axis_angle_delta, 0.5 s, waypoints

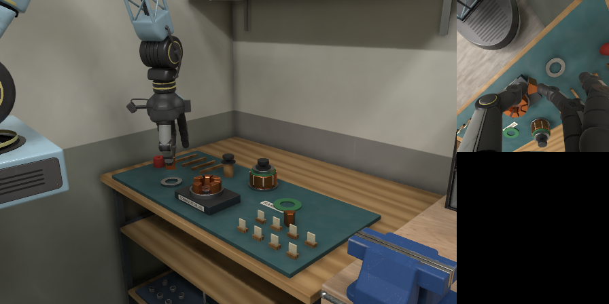R 518 118 132, 3 3 -100, 65 76 5, 15, tips 0 -21 176, 30 97 175, 0 17 178, -30 98 176. Camera -25 -826 497, 59 74 -32, 78 -63 -3

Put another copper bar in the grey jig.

position: 2.4 -11.2 -0.6; rotation: -0.11 0.18 -0.98 1.5; gripper: 0.0; thumb: 0.0 0.9 -0.3; index: 0.0 -0.1 0.1; middle: 0.0 -1.5 -0.6; ring: 0.0 0.0 0.0
